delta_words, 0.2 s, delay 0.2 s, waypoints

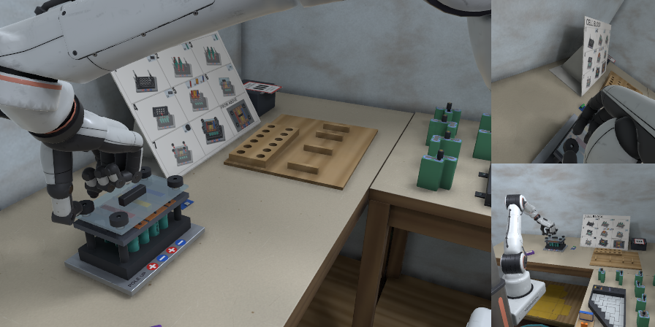R -238 362 594, -10 99 7, 25 -4 97, 16, tips 24 40 155, 24 93 156, 9 62 105, -14 57 94, -30 56 84. Base. Camera 469, 0 44 90, 100 0 0

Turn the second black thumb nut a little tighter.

R right 33 up 30 away 59 tipaway 0 open 1t499501500i500500500m500500500r500500500l501500500 B500500500
